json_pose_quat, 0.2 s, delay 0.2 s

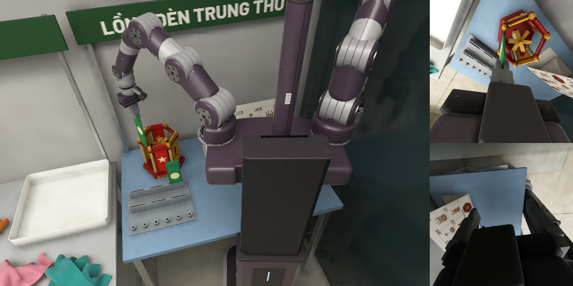R 260 -310 379, 0 0 -100, -93 -38 0, 94. L 321 556 358, -1 0 -100, 70 -71 0, 3. Base. Camera -679 137 1140, 72 6 -69, 4 -100 -5
{"right": {"position": [0.260, -0.310, 0.379], "rotation": [0.000, -0.830, 0.557, 0.000], "gripper": 0.094}, "left": {"position": [0.321, 0.556, 0.358], "rotation": [0.001, 0.925, 0.380, -0.003], "gripper": 0.003}, "base": [0.000, 0.000, 0.000]}

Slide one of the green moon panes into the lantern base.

{"left": {"position": [0.321, 0.556, 0.351], "gripper": 0.000}}
